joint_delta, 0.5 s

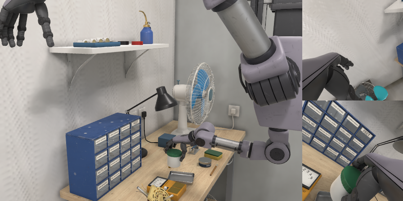R joints -10 2 106 -11 -42 16, 475 -306 135, 30 -6 -95, 94 -17 30, 68, tips 15 6 124, 24 90 125, 5 89 125, -14 84 122, -36 84 109. L joints -22 147 64 -20 54 163, 592 425 714, 0 0 -100, -100 0 0, 96, tips 15 12 123, 26 -105 124, 5 -106 125, -16 -106 122, -40 -102 103. Torso joints 646. Base. Camera 21 949 729, 41 -88 -23, -91 -42 0

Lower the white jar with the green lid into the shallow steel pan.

R476512438510589503485t502522498i499487500m500493499r500501500l500500500 B500500500
